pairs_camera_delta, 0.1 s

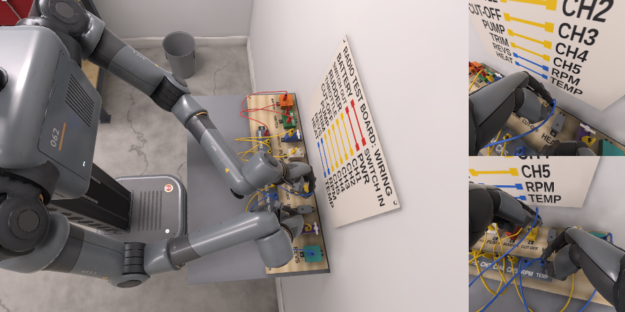R 138 165 797, -28 -23 93, 93 18 32, 0, tips 14 36 123, 24 56 125, 6 45 63, -14 43 56. L 216 107 780, 39 74 56, -61 66 -45, 0, tips 17 -37 123, 25 -59 125, 6 -45 63, -14 -43 56. Base. Camera 850, 5 -38 -92

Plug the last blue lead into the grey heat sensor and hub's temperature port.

R: position x=+1 y=+2 z=+8 rotation rx=-0.6 ry=-0.9 rz=+0.3 thumb thumb_x=+5 thumb_y=+16 thumb_z=-5 index index_x=-1 index_y=-16 index_z=-7 middle middle_x=+0 middle_y=+0 middle_z=+0 ring ring_x=+0 ring_y=+0 ring_z=+0 | L: position x=+0 y=+0 z=+0 thumb thumb_x=+3 thumb_y=-12 thumb_z=-4 index index_x=-1 index_y=+13 index_z=-4 middle middle_x=+0 middle_y=+0 middle_z=+0 ring ring_x=+0 ring_y=+0 ring_z=+0 | base forward=+0 left=+0 turn_left=+0.0
